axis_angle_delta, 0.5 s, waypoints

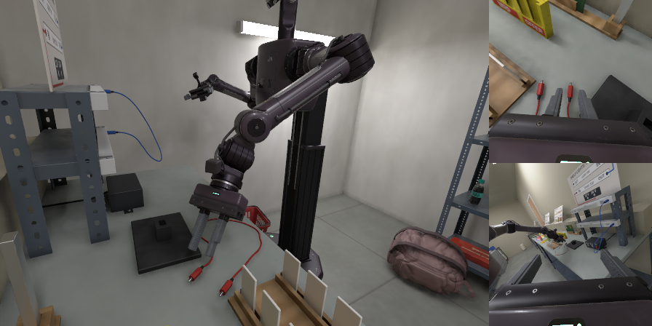R 375 -246 305, 40 91 -7, 86 -40 -32, 110. L 553 588 56, 49 43 -76, 66 -75 -1, 29. Base. Camera 651 1008 374, -38 -87 -31, -92 38 4

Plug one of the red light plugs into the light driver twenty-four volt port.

right position: 0.0 0.0 0.0; rotation: 0.37 -0.93 0.04 0.1
left position: 1.2 1.0 -4.0; rotation: -0.49 -0.87 -0.05 0.5
base: 0.0 0.0 0.0
